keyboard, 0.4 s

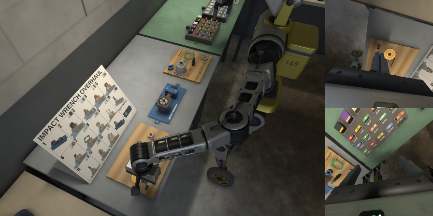R 375 722 1320, 0 100 0, 81 0 58, 110. L -66 804 288, 0 100 -1, -91 0 41, 2. Base. Camera 911, 0 79 62, 100 0 0

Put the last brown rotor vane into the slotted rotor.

L> d12 r37 w61 q9 x2
